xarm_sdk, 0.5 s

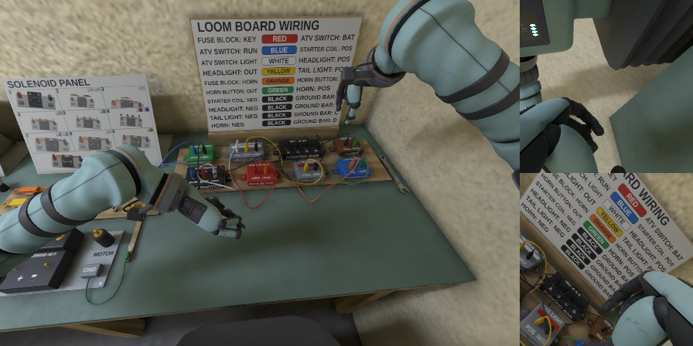R 502 -223 299, 1 -2 -100, 100 -2 1, 26, tips 12 13 104, 13 66 105, 5 37 62. L 337 25 185, 46 -54 -71, 76 64 0, 26, tips 14 -13 91, 13 -66 91, 6 -37 63. Base. Head -5 43. Camera 121 -7 547, 66 -6 -74, -9 -100 1
right.set_servo_cartesian([502.1, -223.3, 299.3, 179.2, 0.9, 88.7])
right.set_gripper_position(271)
right.move_thumb(12.3, 13.0, 104.3)
right.move_index(12.8, 65.7, 105.2)
right.move_middle(5.4, 37.0, 62.5)
left.set_servo_cartesian([337.3, 25.3, 185.1, 179.9, 44.9, 130.1])
left.set_gripper_position(269)
left.move_thumb(13.5, -13.1, 90.9)
left.move_index(13.2, -65.8, 91.3)
left.move_middle(5.6, -36.6, 62.6)
base.move(0.0, 0.0, 0.0)
head.move(-4.9, 43.0)

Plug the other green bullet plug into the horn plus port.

right.set_servo_cartesian([496.8, -217.3, 301.1, 179.7, 0.3, 90.2])
right.set_gripper_position(275)
right.move_thumb(12.6, 12.4, 104.0)
right.move_index(12.9, 66.1, 105.3)
right.move_middle(5.5, 37.0, 62.6)
left.move_thumb(13.4, -12.8, 90.9)
left.move_index(13.2, -65.2, 91.2)
left.move_middle(5.6, -36.6, 61.9)
base.move(0.0, 0.2, 0.0)
